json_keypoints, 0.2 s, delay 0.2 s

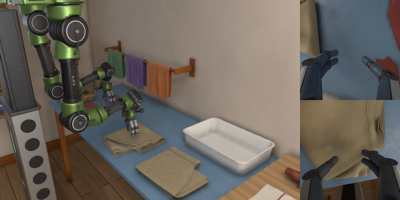R 402 -119 76, 0 -3 -100, -14 -99 3, 55, tips 0 -37 146, 12 36 147, -12 36 146. L 453 224 126, 0 -27 -96, -2 96 -27, 56, tips 0 37 145, 12 -36 147, -12 -36 147. Base. Camera -294 -1265 811, 55 75 -38, 80 -60 -3
{"right": {"points": [402.2, -115.2, 196.2, 407.2, -81.5, 75.2, 396.8, -156.1, 77.4], "thumb": [0.0, -36.9, 145.5], "index": [11.5, 35.6, 146.7], "middle": [-11.5, 35.5, 146.5]}, "left": {"points": [453.4, 256.3, 241.9, 452.5, 261.0, 116.1, 453.7, 187.5, 136.4], "thumb": [0.0, 37.3, 144.9], "index": [11.5, -36.1, 146.5], "middle": [-11.5, -36.1, 146.8]}, "base": [0.0, 0.0, 0.000]}

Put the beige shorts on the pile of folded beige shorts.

{"right": {"points": [369.1, -54.8, 190.4, 376.1, -34.0, 66.5, 369.7, -108.9, 76.8], "thumb": [0.0, -36.6, 145.5], "index": [11.5, 36.4, 146.7], "middle": [-11.5, 36.5, 146.5]}, "left": {"points": [498.8, 165.6, 239.2, 498.6, 171.4, 113.4, 497.5, 97.6, 133.2], "thumb": [0.0, 37.5, 145.0], "index": [11.5, -36.2, 146.3], "middle": [-11.5, -36.4, 146.0]}}
